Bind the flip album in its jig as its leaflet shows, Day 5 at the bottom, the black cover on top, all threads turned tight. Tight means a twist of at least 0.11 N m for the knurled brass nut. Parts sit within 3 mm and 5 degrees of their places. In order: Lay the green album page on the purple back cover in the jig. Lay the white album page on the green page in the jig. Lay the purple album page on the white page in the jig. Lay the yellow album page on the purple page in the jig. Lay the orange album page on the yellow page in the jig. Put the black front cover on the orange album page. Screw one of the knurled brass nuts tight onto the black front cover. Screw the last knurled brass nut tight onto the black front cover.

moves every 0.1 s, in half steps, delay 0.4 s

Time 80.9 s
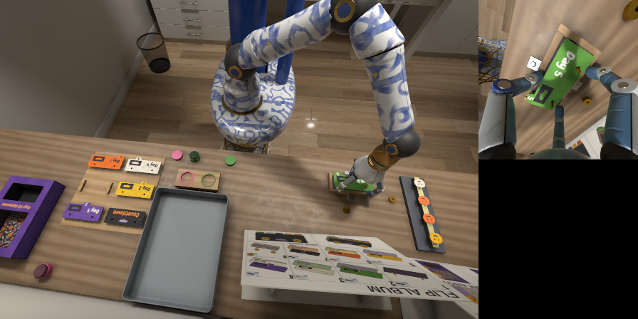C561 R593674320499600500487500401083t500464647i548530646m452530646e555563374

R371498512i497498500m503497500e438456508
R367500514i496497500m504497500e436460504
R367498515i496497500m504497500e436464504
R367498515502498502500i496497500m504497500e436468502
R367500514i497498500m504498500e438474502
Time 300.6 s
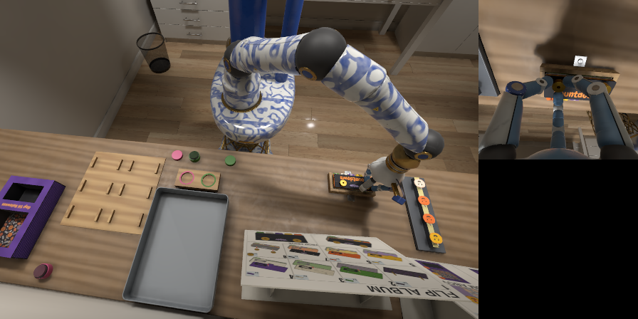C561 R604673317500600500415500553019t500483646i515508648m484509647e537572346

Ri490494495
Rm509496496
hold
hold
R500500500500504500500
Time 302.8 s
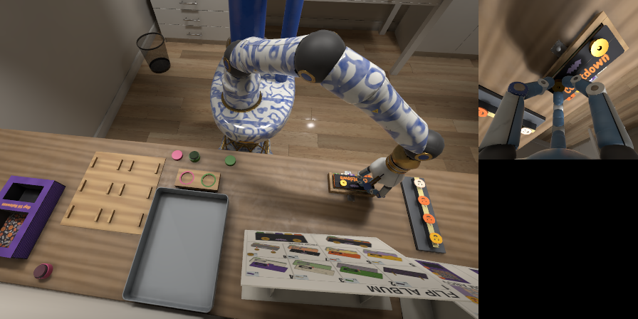C561 R604673318500600500509500600016t500484646i514507647m486508646e537573345

R500500500500590498500i489496495m507495497e498500498
R500500500500594500500e500500500
R500500500500596500500e502500500
R500500500500596500500e500500500
R500500500500598500500e500500500
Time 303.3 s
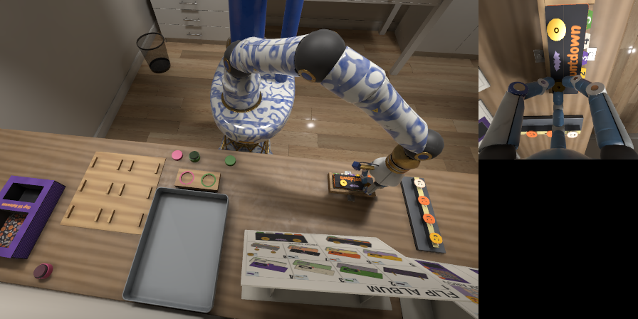C561 R604673318500600500576500565016t500484646i514507647m485508646e537572346

R500500498500598500500e500500500
R500500498498598500500e500500502
R500500500498600500500e500500502
R500500500500600498500e500500500
R500500498500598498500e500498500
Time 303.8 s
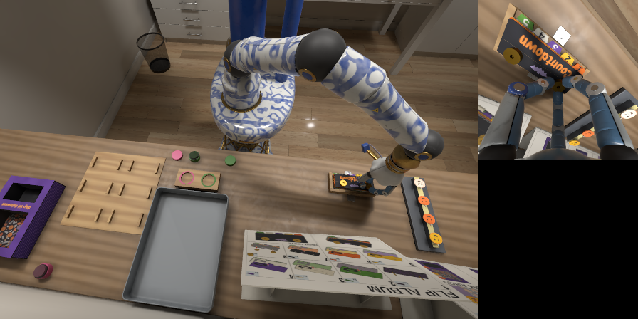C561 R604673318500600500599500484016t500484646i514508647m485508646e537572346

R500500498500598500500e500500500
R500500500500596500500t500506497m508497497e502500500
R500500500498594500500e500500502
R500500500498592500500e500500502
R500500500500590500500e500500500
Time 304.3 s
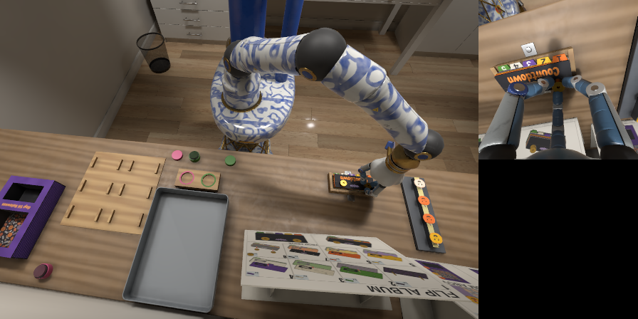C561 R604673318500600500549500413016t500484646i514508647m485508647e537572346

R500500498500588498500e500498500
R498500498500584498500e500498500
R498500500498580500500e500500502
R500500500498576500500e500500500
R500500500500572500500
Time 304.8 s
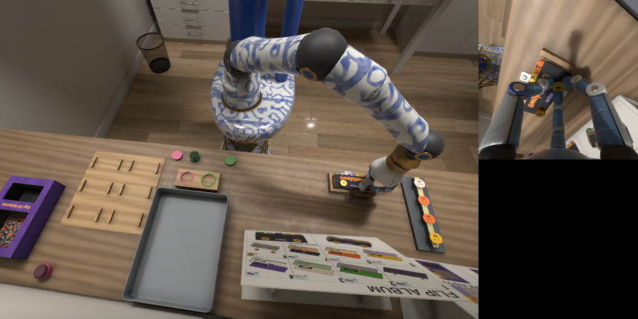C561 R604673318500600500476500403016t500484646i514508647m485508647e538572346

R500500498500568500500e500500500
R500500500500564500500
R498500498500560498500e498498500
R500500500498554500500e498500498
R500500500498548500500
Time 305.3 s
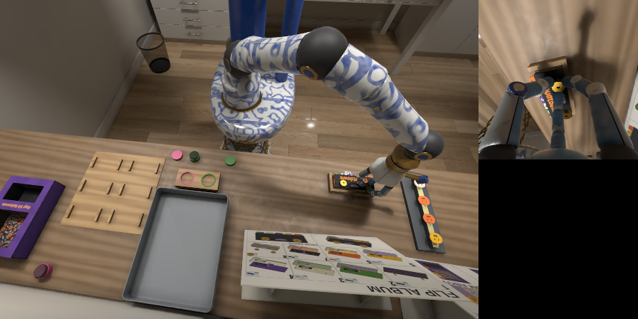C561 R604673318500600500416500446016t500484646i514508647m485508647e538572346

R500500500500544500500e500500500
R498500500500538500500
R498500498500532500500e498502498
R500500500500526500500
R500500498500520500500
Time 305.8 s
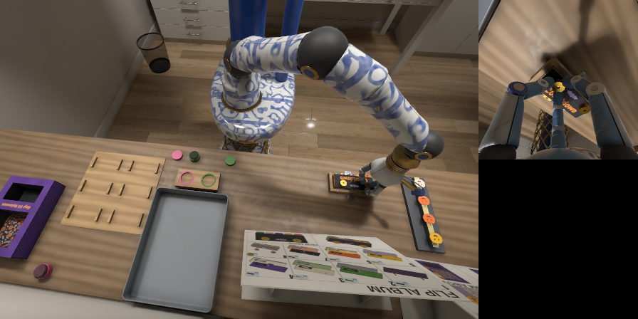C561 R604673318500600500400500491016t500484646i514508647m485508647e538572347

R500500500500514500500
R500500500500508500500t500504498i493498497m506498497
hold
Ri492497497
Rm506497497
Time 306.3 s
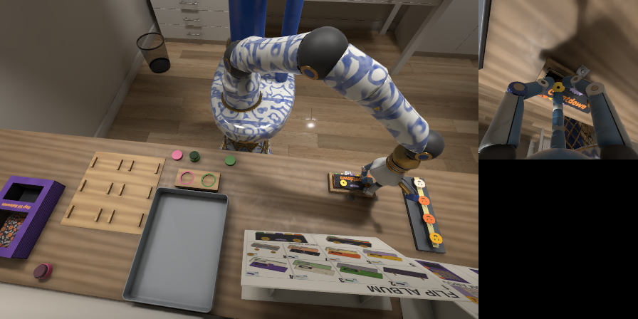C561 R604673318500600500401500513016t500484646i514508647m485508647e538572347

hold
Rt500503499i494498498m505498498
R498498500t500501499i498499499m502499499
Rt500499500i501500500m500501500
Rt500499500i501501500m499501500
Rt500498500i501501500m498501500
Rt500498500i502502500m498501500
Rt500496500i505503500m496502500
Ri505503499m497502500
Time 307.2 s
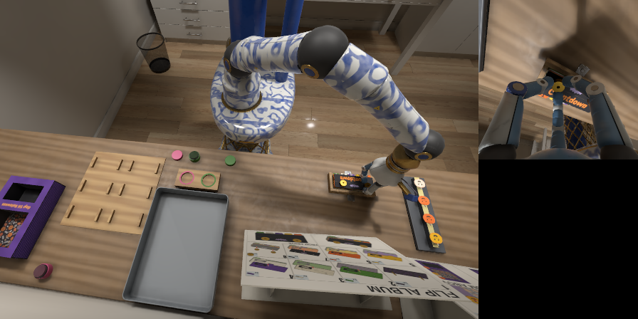C561 R604673318500600500401500514020t500482646i515508647m483509647e538572347

Ri503502499
hold
Rt500499500
hold
R500498500e505494510
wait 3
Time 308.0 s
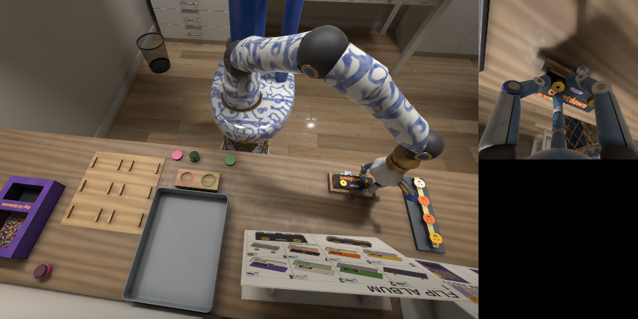C561 R604673317500600500401500514029t500478646i520511646m480511647e538572347

hold
R500500500500498500500
R500500500500492500500
R500500500500482500500
R500500500500472500500e500498502
R500500500500462500500
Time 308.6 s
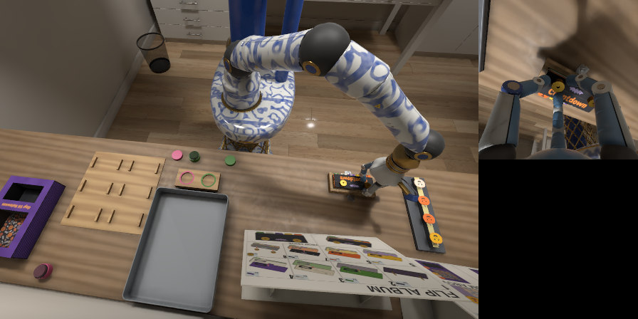C561 R604673317500600500401500514030t500477646i520511646m480511647e539571348

R500498500500452500500e500498502
R498498500500442500500
R500500500500434500500e500498502
R500500500500426500500e502498504
R500500500500420500500e502498504
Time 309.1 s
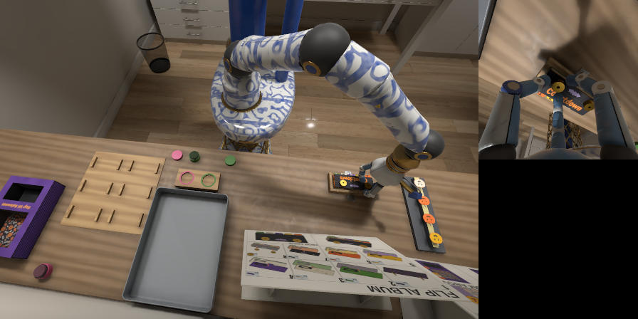C561 R604673317500600500401500490030t500477646i520511646m480511647e539571348

R498498500502414500500e500500500
R500498500502412500500
R500500500500408500500e500500500
R500500500500406500500e504498504
R500498502500406502500e504500504
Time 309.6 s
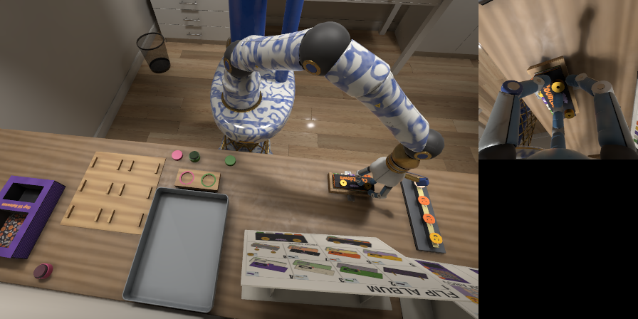C561 R604673317500600500427500432030t500477646i520511646m480511647e539571348

R500500500500408502500e500502500
R500500500500410500500e500500500
R500500500500414500500e500498500
R498498500500418500500e500500498
R500500500502424502500e502502500
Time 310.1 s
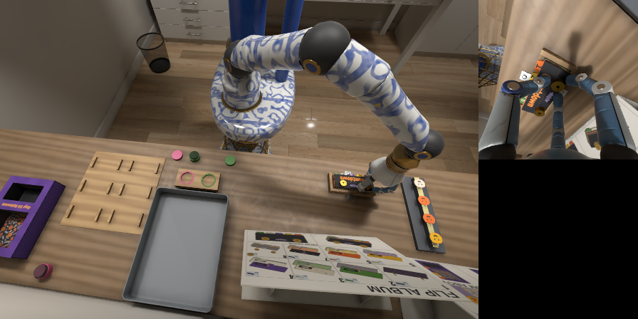C561 R604673318500600500502500400030t500477646i520512646m480511647e539571348

R500500498500432500500
R500500500500440500500e502500502
R498500500500448500500
R500498500500458500500e502500502
R500498500500468500500
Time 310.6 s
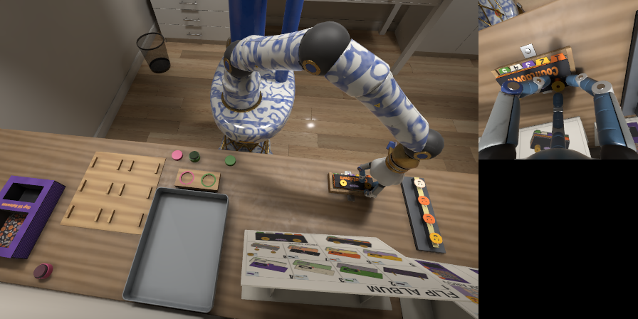C561 R604673317500600500569500428030t500477646i520512646m480511647e539571348

R500498500500480500500
R500500500500490502500
hold
R500500502500500500500
hold
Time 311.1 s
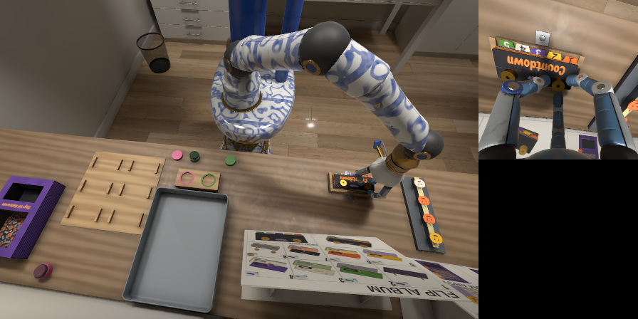C561 R604673317500600500592500460030t500477646i520512646m480511647e539571348

hold
Rt500504500i496498500m505497500
R498500504
Rt500504500i496498500
Rt500504500i496498500m505497499
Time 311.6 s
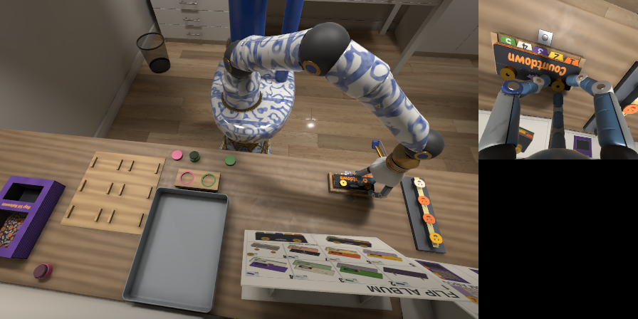C561 R604673318500600500593500462030t500477646i520512646m480511647e539571348

Rt500504500i496498500m501500499
Rt500504500i496497500
Rt500501500i498499499m503499499
Rt500503498i495497497m508495497
Ri495497497
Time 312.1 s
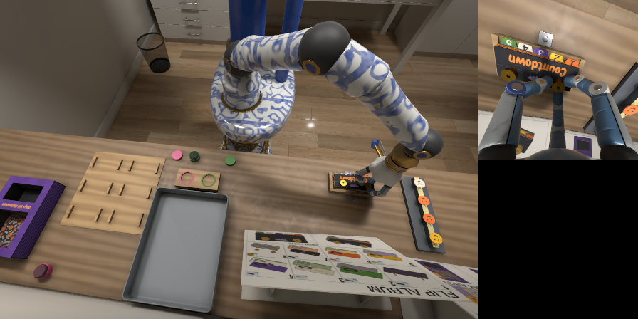C561 R603673318500600500593500462019t500482646i515509647m485509647e539571348

R500500500t500505498i494497497
R500500500
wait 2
R500500500500502500500
R500500500500510500500
R500500500500522500500
R500500500500532500500
R500500500500542500500e500500498
